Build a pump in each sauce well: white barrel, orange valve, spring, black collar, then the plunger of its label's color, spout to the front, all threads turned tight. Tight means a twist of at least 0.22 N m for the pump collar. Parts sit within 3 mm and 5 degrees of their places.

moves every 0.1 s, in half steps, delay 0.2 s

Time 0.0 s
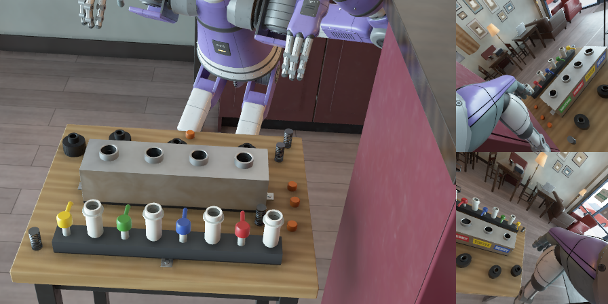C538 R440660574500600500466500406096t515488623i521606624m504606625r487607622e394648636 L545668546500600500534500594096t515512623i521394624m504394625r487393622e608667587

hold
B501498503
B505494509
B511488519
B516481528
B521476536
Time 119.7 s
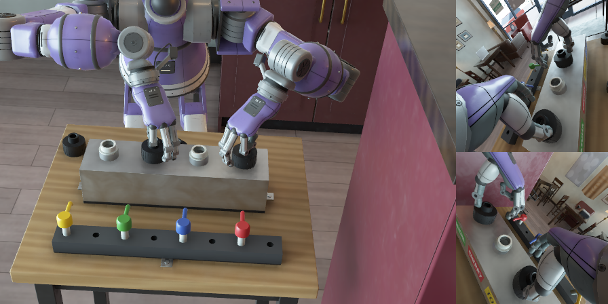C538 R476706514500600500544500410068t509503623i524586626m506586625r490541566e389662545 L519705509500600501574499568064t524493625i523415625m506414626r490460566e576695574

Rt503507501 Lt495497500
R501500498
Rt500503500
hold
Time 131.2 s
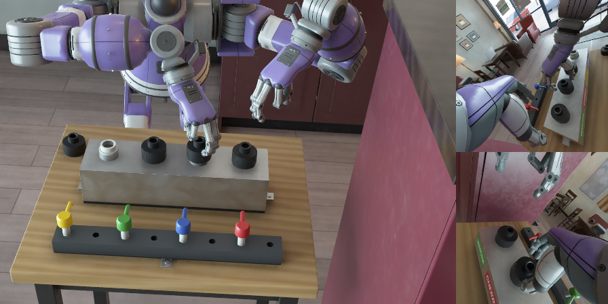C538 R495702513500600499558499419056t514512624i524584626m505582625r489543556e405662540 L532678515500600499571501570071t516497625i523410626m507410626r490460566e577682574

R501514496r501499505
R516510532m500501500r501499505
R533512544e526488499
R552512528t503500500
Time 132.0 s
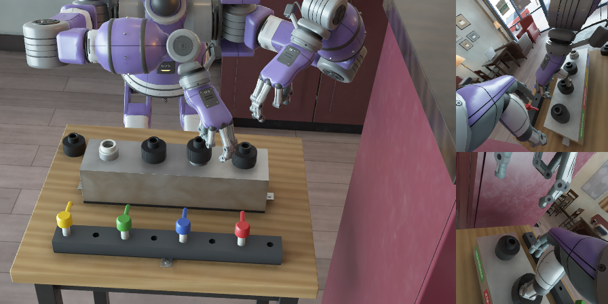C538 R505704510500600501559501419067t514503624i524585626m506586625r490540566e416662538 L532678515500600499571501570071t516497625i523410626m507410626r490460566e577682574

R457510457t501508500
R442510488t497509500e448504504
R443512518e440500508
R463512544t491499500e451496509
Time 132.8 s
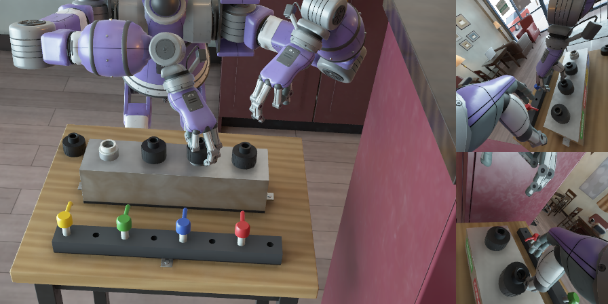C538 R497704511500600500558500419055t505515623i524585626m506586625r490540566e407662539 L532678514500600500571500570071t516497625i523410626m507410626r490460566e577682574

R551510471t512497501
R521508448t510502501
R490508443498500499500t507505501
R459508461t502507501e467506501
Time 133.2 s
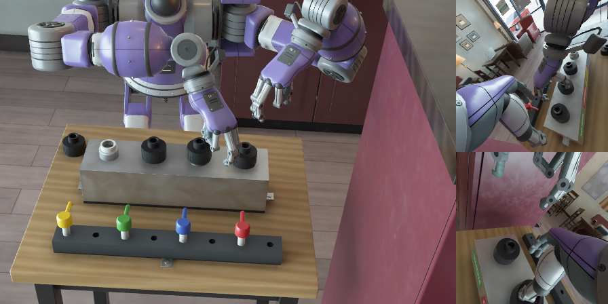C538 R506704507500600501559501419070t517500624i524585626m506586625r490540566e417663538 L532678515500600499571501570071t516497625i523410626m507410626r490460566e577682574

R440510484t497509501
R441512516t491506500
R457514545t489498500
R492512561t491492500
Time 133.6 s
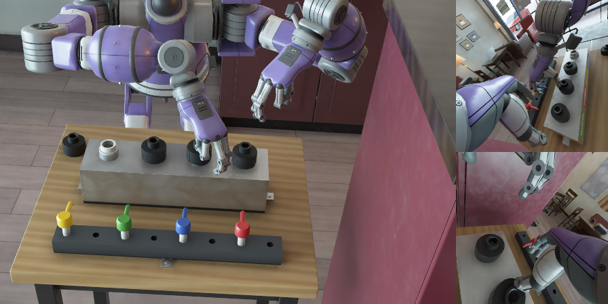C538 R497704503500600500558500419053t522517625i524585626m506586625r490540566e409664539 L532678514500600500571501570071t516497625i523410626m507410626r490460566e577682574

R526512556t496487500
R552512531t500487500e544494495
R560512502t506490500e556494494
R545510469t509496501
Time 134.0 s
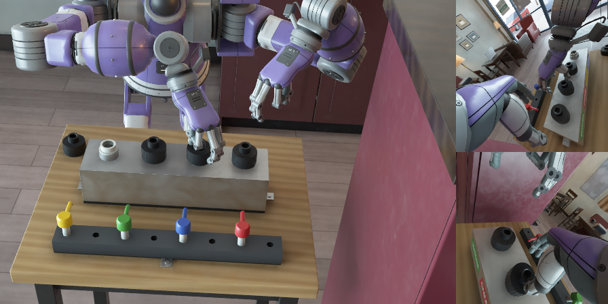C538 R500705513500600500559500419064t507506623i524585626m506586625r490540566e410663539 L532678514500600500571500570071t516497625i523410626m507410626r490460566e577682574

R523508448t509502501
R488508445t505504501
R459508458t501508501
R441508486t496510501
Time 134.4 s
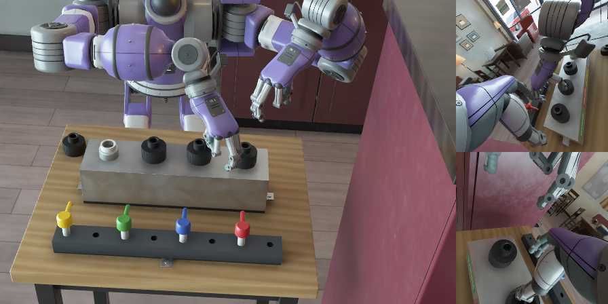C538 R506705505500600501559501419071t522499624i524585626m506586625r490540566e417664538 L532678515500600499571501570071t516497625i523410626m507410626r490460566e577682574

R438512517t493506500
R460514545t491498500e454496509
R491512560t491491500
R527512554t494488500
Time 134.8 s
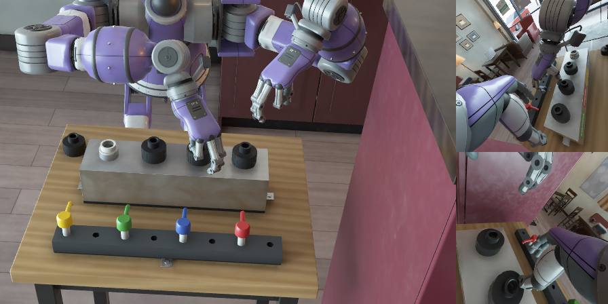C538 R495705506500600500558500419052t517519624i524585626m506586625r490540566e407664539 L532678514500600500571501570071t516497625i523410626m507410626r490460566e577682574

R546510539t499486500
R529502528t506489500
R497492520t509494501
R486490512t506500501
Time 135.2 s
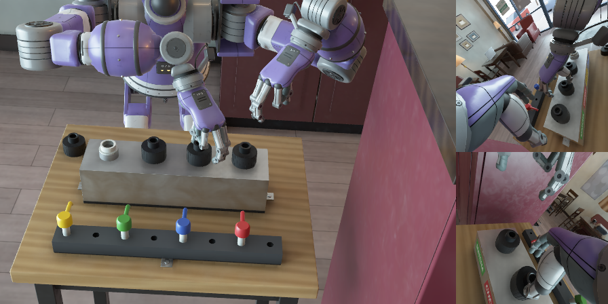C538 R501706514500600500559501419065t509505624i524585626m506586625r490540566e411663539 L532678514500600500571501570071t516497625i523410626m507410626r490460566e577682574

Rt503504501
R499500502t501505500
hold
R496500499
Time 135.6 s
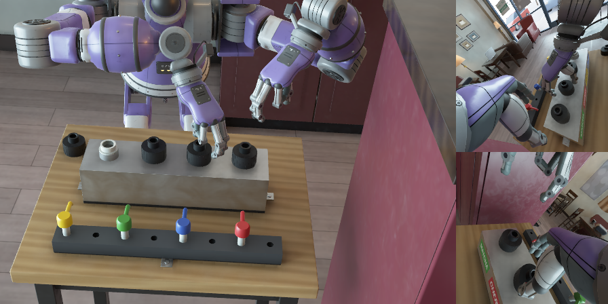C538 R499704516500600500559500419064t515506625i524585626m506586625r490540566e409662539 L532678514500600500571501570071t516497625i523410626m507410626r490460566e577682574

R484504498500502500500
R474510498500504500500t500503500i500498500m500497500
R478518499500506500500t500508500i500492500m500492500
R490522500500506500500t500512500i500488500m500488500
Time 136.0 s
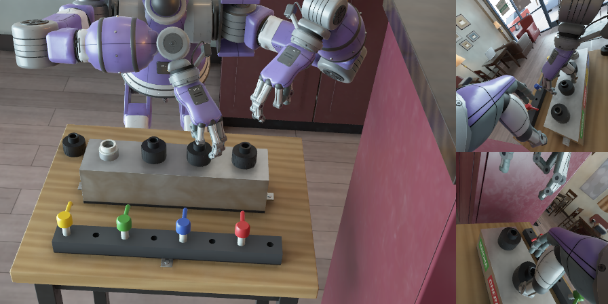C538 R496705516500600500558500418062t515508624i524585626m506585625r490540566e406663539 L532678514500600500571501570071t516497625i523410626m507410626r490460566e577682574

R498520499500506500500t500505500i499498500m500498500e500500500
R501514498t501516498i499495499m500495498r500501498
R500510500502504501500t503530494i498490498m500490497r500500497
R501504498500508500500t504537490i499484497m500485495
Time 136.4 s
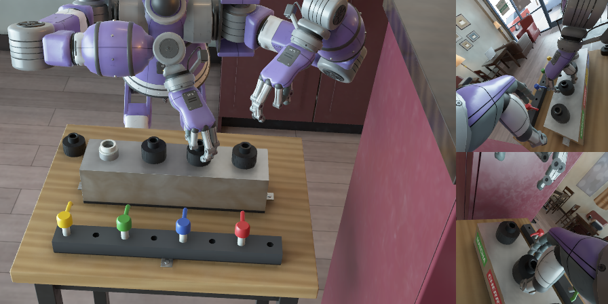C538 R495709516500600500554500416049t515514624i524578625m506578625r490540565e405663539 L532678515500600499571501570071t516497625i523410626m507410626r490460566e577682574

R502502497500520500500r500500497
R502502497500534500500t505538488i498481496m499482495r500500497
R502502497500540500500t506538489
R502502497499542502500t507536489i498483496m499483495r500500497
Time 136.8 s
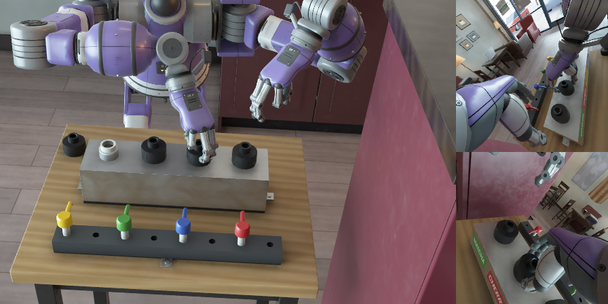C538 R495709516500600501543500410046t512516624i524577625m507577625r490540561e408662539 L532678515500600499571501570071t516497625i523410626m507410626r490460566e577682574

R501502498499542502500t508534491i498485497m500485496
R500502497500540500500t510531493i498487498m500486497r500501497
R500502497498532499500t512528494i498489498m499488497e526488502
R500500500500486500500t514528494m498487497
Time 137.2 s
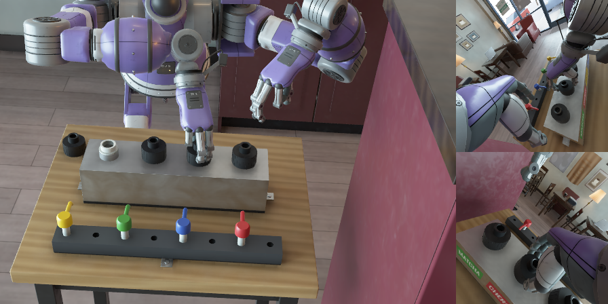C538 R495709516500600501516500401046t508516624i525576625m507577625r490540558e415660539 L532678514500600500571501570071t516497625i523410626m507410626r490460566e577682574

Rt516528494r500501499
R500500500500490500500
hold
Rr499501499
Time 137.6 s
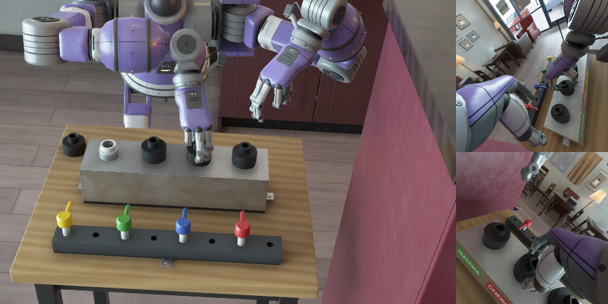C538 R495709516500600500523500403046t512516624i524577625m506577625r490542557e413660539 L532678514500600500571500570071t516497625i523410626m507410626r490460566e577682574

Rt506514498i499494499m500493498r500501500
Rt501500500i500499500m500499500r500499500
R503498500t500499500i500501500m500501500r501499501
Rt501499500i500502500m500502500
R500486500t501499500i500502500m500502500
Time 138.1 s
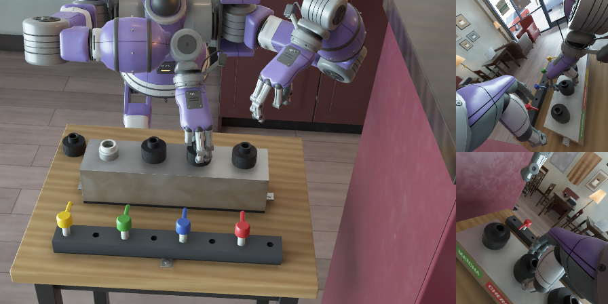C538 R495709516500600500522500403049t511513624i525577625m506578625r490542556e413660539 L532678514500600500571501570071t516497625i523410626m507410626r490460566e577682574

R500466500t501498500i500503500m500503500
R489446505500496500500t502492500i500508500m500508500r500499503
R472436512500488500500t502490500i499511500m500511500r499499505
R443442518500476500500t502493500i499508500m500507500r499499506
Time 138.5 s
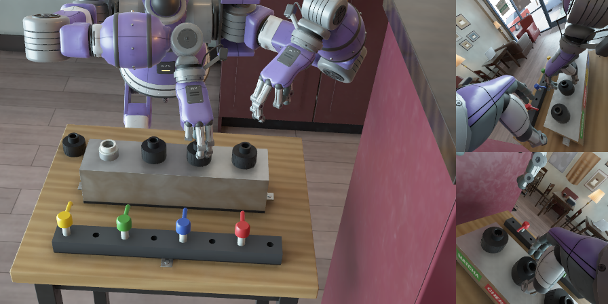C538 R494702516500600500523500403057t512511624i525582625m506582625r491541557e413657540 L532678514500600500571501570071t516497625i523410626m507410626r490460566e577682574

R417468521502462501500r500500506
R401490520502452501500r500500504e375526532
R395502518500444500500e368538545
R396506521500440500500r500500501
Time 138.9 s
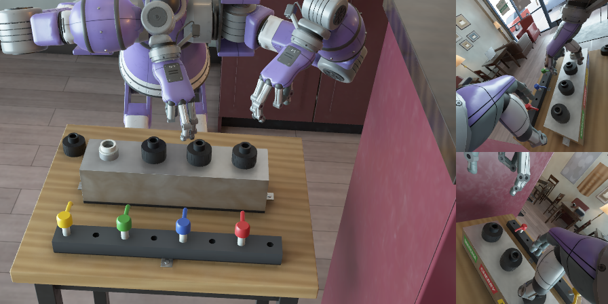C538 R479694520500600500546500411071t514504624i524589625m506590625r490540565e392658545 L532678514500600500571501570071t516497625i523410626m507410626r490460566e577682574

R400510526502440501500
R402514532502442501500
R405516542502446501500
R410520548502452501500
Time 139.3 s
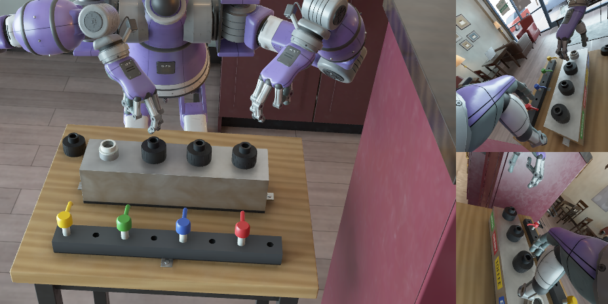C538 R457696525500600499579500439071t514504624i524590625m506590625r490540566e368669557 L532678514500600500571501570071t516497625i523410626m507410626r490460566e577682574

R413524551502454501500
R414530556503456500500
R418534559503460500500
R424540556502462501500
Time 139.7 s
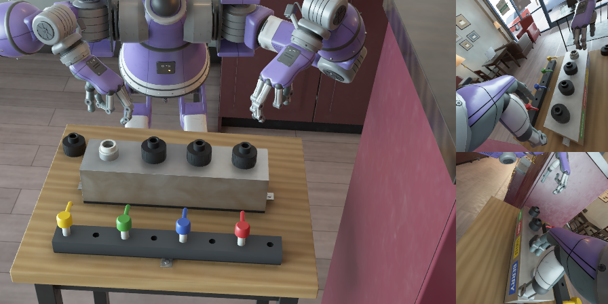C538 R438701536500600499595500469071t514504624i524590625m506590625r490540566e353678574 L532678514500600500571501570071t516497625i523410626m507410626r490460566e577682574

R427550556502462501500
R433562550503464502500
R444574543503468502500
R462574529502472501500
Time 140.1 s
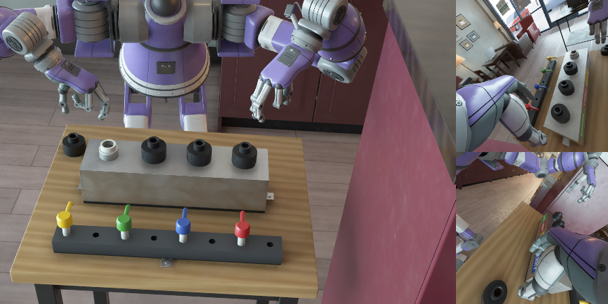C538 R423711547500600499600500495071t514504624i524590625m506590625r490540566e345682591 L532678514500600500571501570071t516497625i523410626m507410626r490460566e577682574

R478564516500480500500
R491542506500488500500
R496522502
R500504500
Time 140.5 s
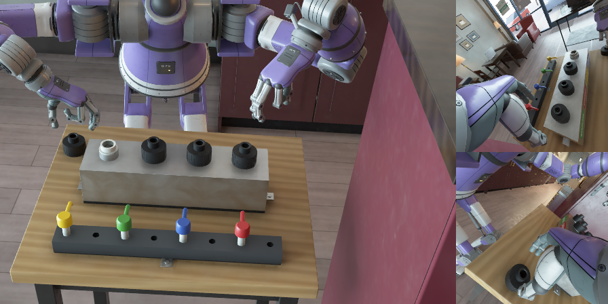C538 R417725551500600500599500511071t514504624i524590625m506590625r490540566e343684598 L532678514500600500571501570071t516497625i523410626m507410626r490460566e577682574

hold
hold
R499518494
R499538492t501504500i500497500m500497500
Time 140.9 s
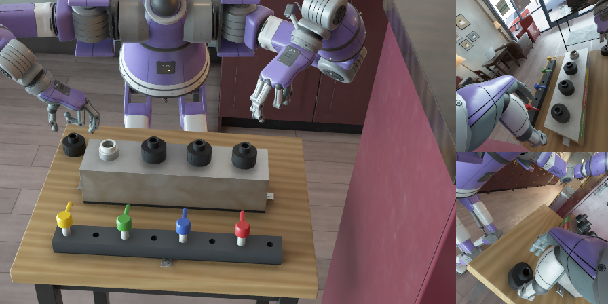C538 R417725552500600500599500511071t514504624i524590625m506590625r490540566e343684598 L532678514500600500571501570071t516497625i523410626m507410626r490460566e577682574

R499544494t501509500i500491500m500492500
R498538499t500513500i500488500m500488500
R500530500t500506500i500493500m500492500
R500518500t500509500i500496500m500496499r500500499
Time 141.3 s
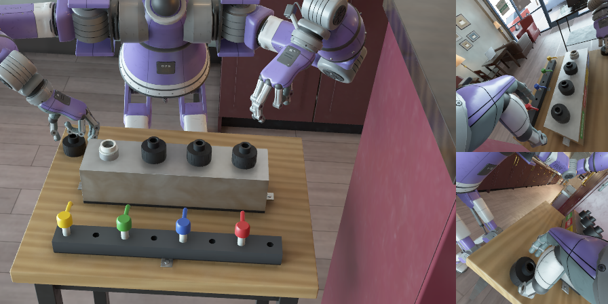C538 R417733550500600500599500511056t515511624i524582625m506582625r490540566e344685598 L532678514500600500571501570071t516497625i523410626m507410626r490460566e577682574

R500508500t502522497i499490499m500492498r500500497
Rt503535491i499484497m500485496
Rt503535490i498482497m499484496r500500497
Ri498479496m499482495r500500497
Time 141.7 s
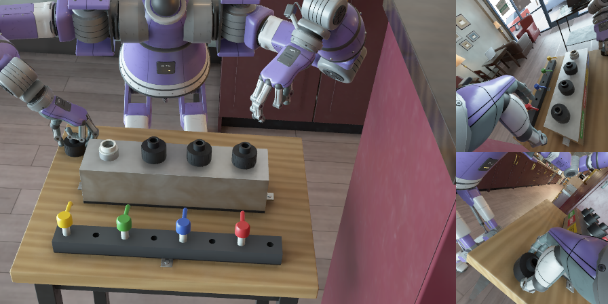C538 R417735550500600500599500511047t515517624i524579625m506578625r490541563e344685598 L532678514500600500571501570071t516497625i523410626m507410626r490460566e577682574

Rt502530492i498481497m500483496
R500496500t502526494i499484498m501487497r500500497
R500476500t501522495i499487498m501489498
R501450498500504500500t501517496i498490498m500492498r500501497
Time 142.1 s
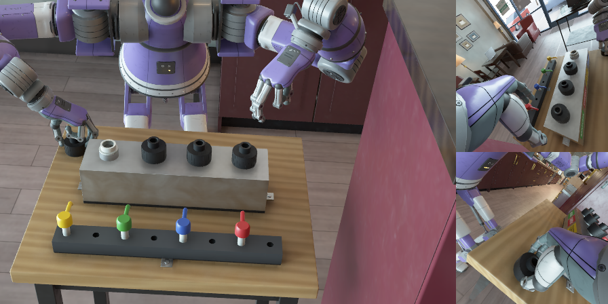C538 R417735550500600500599500511046t515517625i524578625m506578625r490541560e344685598 L532678514500600500571501570071t516497625i523410626m507410626r490460566e577682574

R505420494500508500500t500513498i498492499m500493499
R511402488500512500500t500511498i499493499m500495499r500501498
R519398477500514500500t501514498i499492499m500493499r500501498
R526402467500516500500t501517497i499490499m500492498e515482442 Le501500498
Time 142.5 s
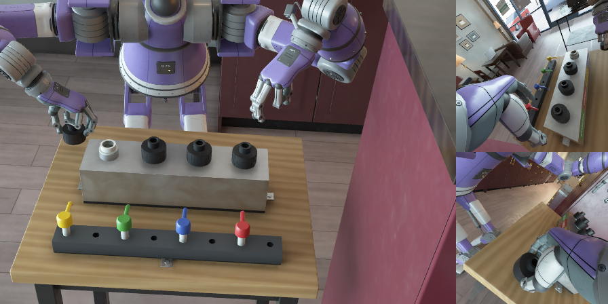C538 R418720549500600500600500506047t515516624i524578625m506578625r490542557e344683596 L532678514500600500571501570071t516497625i523410626m507410626r490460566e577682574

R539412454500516500500t502519497i499489499m500491498r499501499
R548424441500518500500t502520497
R558444431500516500500
R564460423500516500500
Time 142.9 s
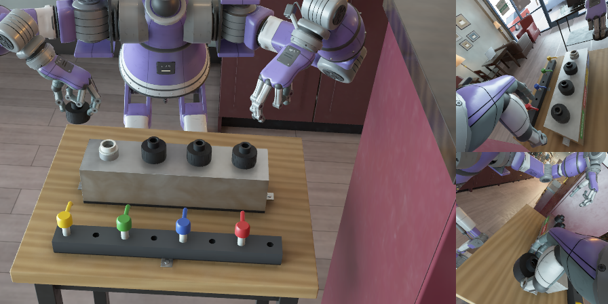C538 R426701540500600500600500494047t515516624i524578626m506577625r489543556e349679581 L532678514500600499571501570071t516497625i523410626m507410626r490460566e577682574

R567478418500516500500t501518497
R567492418498514499500e555482428
R553506435498510499500t501517497i498490498m500492498
R536512454498506499500
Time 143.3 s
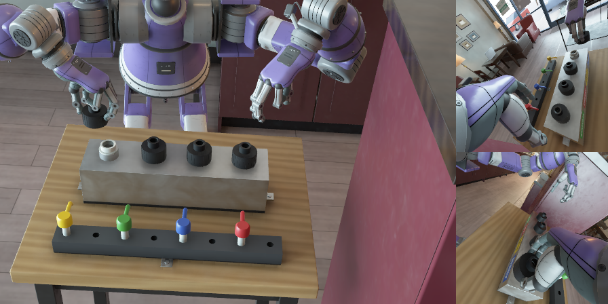C538 R440695523500600501599501483047t515516624i524578626m506577625r489543556e361675563 L532678514500600500571500570071t516497625i523410626m507410626r490460566e577682574

R518512476
R506504492
Rt502519497
hold
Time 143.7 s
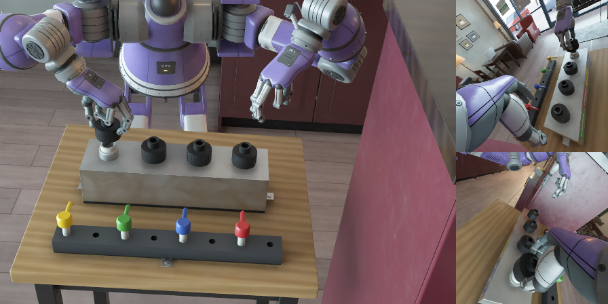C538 R445697517500600501598500480047t515516624i524578625m506577625r489543556e365675559 L532678514500600500571500570071t516497625i523410626m507410626r490460566e577682574

R498504499
R498518499499500502500
R500534497
R500540497
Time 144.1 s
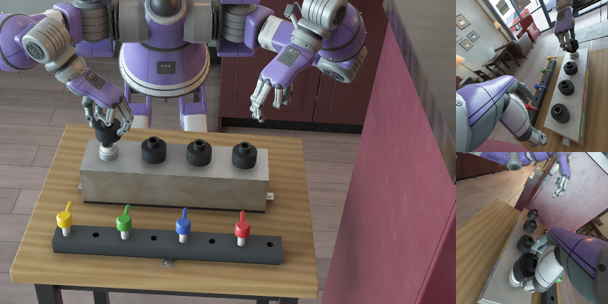C538 R445698517500600500598500480047t515516624i524578625m506577625r489543556e365675559 L532678514500600500571501570071t516497625i523410626m507410626r490460566e577682574

R498538499
R500532500
R500522500500508500500
R498512499500544500500
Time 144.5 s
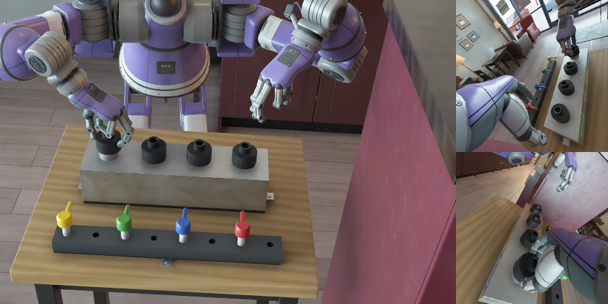C538 R445706517499600500598501480047t515516624i524578625m506577625r489543556e364679559 L532678514500600500571501570071t516497625i523410626m507410626r490460566e577682574

R500506500500584500500t501521496e480480525
R500504500500606500500
R502504501500606500500
R501504498500576500500
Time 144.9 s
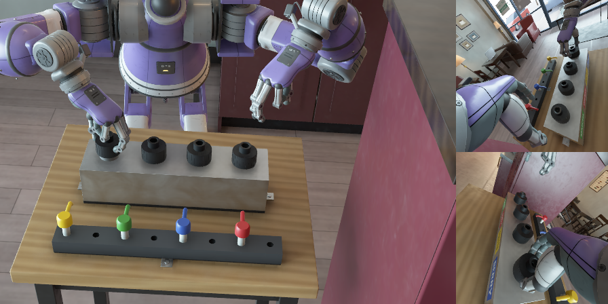C538 R445707517499600500577501436047t514515625i524577625m506576624r489543556e361676563 L532678515500600499571501570071t516497625i523410626m507410626r490460566e577682574

R501504498500534500500
R501504498500510500500
hold
Rt504522496
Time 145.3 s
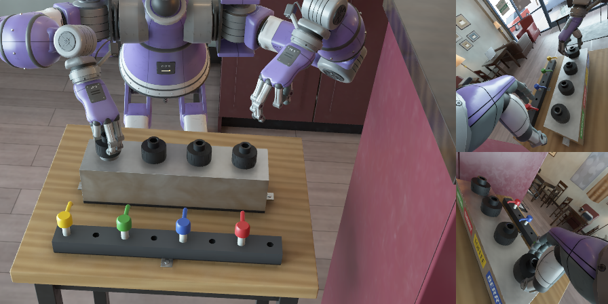C538 R445707517500600500551500414047t514515624i524577625m506576624r489543556e362674562 L532678515500600499571501570071t516497625i523410626m507410626r490460566e577682574

Rt503519497i499493499m500494499
R501502498t501508499i500497500m500498500
Rt499500500i500501500m500501500
R502502501502500501500t500499500
R502500501t500499500i500502500m500502500
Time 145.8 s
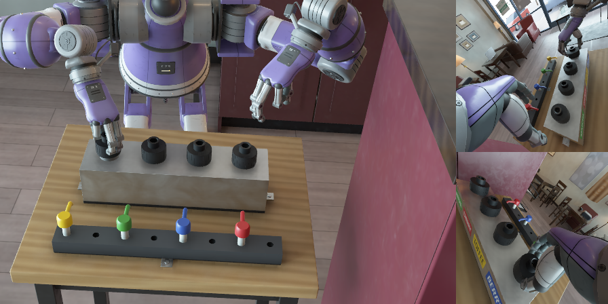C538 R445707517500600500550500414048t514514624i524577625m506576625r489543556e362674562 L532678514500600499571501570071t516497625i523410626m507410626r490460566e577682574

R501484498t500498500i500502500m500502500
R501464496t500496500i500505500m500505500
R497470470498500499500t501494500i500506500m500507500r500498505
R491490441t501497500r501497506e509494491
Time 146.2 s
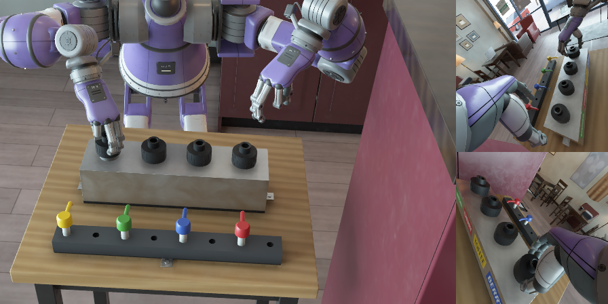C538 R445705517499600500550501414053t513511624i524579625m506579625r489543556e363673561 L532678514500600500571501570071t516497625i523410626m507410626r490460566e577682574

R491508451t501499500r501497507e509500491
R497512488m500501501r500500506
R515510523
R532510541t502500500i500501500
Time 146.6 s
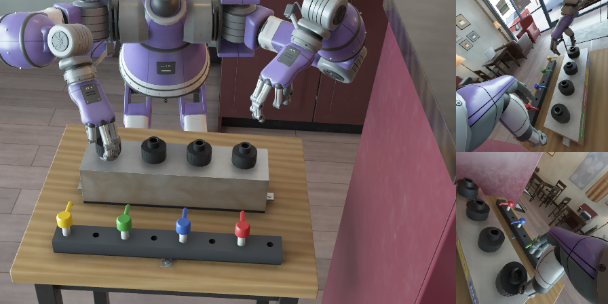C538 R444703508500600500550500414063t514507624i524585625m506585625r490540562e364672560 L532678514500600500571500570071t516497625i523410626m507410626r490460566e577682574

R550510527r500500501
R557510500
R545510469t505501501
R523510448t506504501
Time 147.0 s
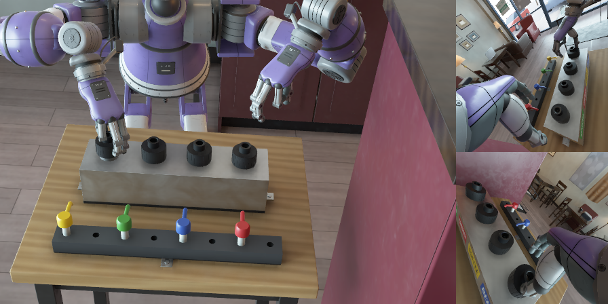C538 R451703513499600500551500414065t512506624i524585625m506585626r490541565e369671555 L532678515500600499571501570071t516497625i523410626m507410626r490460566e577682574

R490508446t504506501e506502495
R460508456t501508501
R443508486t497509500
R441510519t495508500
